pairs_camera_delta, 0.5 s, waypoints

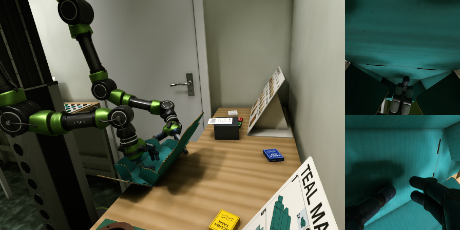R -77 187 815, 49 56 67, 19 -82 54, 19, tips 0 -18 145, 12 18 147, -12 18 147. L -37 161 909, -31 82 -47, 87 5 -49, 126, tips 0 103 127, 12 -103 129, -12 -103 129. Base. Camera 1247, -13 -94 -31

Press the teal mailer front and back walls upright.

R: position x=-1 y=+11 z=+3 rotation rx=-0.1 ry=-0.1 rz=+0.4 grip=+34 thumb thumb_x=+0 thumb_y=-34 thumb_z=+4 index index_x=+0 index_y=+0 index_z=+0 middle middle_x=+0 middle_y=+0 middle_z=+0 | L: position x=-6 y=-11 z=-8 rotation rx=-2.5 ry=-0.1 rz=+1.3 thumb thumb_x=+0 thumb_y=+0 thumb_z=+0 index index_x=+0 index_y=+0 index_z=+0 middle middle_x=+0 middle_y=+0 middle_z=+0 | base forward=+0 left=+0 turn_left=+0.0
